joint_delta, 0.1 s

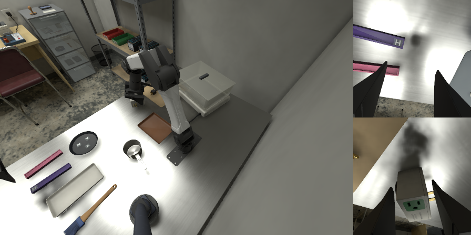R joints -8 24 93 55 76 -59, 442 -345 37, 16 23 -96, -80 61 1, 60. L joints 1 26 76 79 89 1, 398 293 110, -1 -2 -100, 0 100 -2, 75. Camera -110 -55 637, 41 -44 -80, -74 -68 0

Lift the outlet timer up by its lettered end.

R500500505493501500501
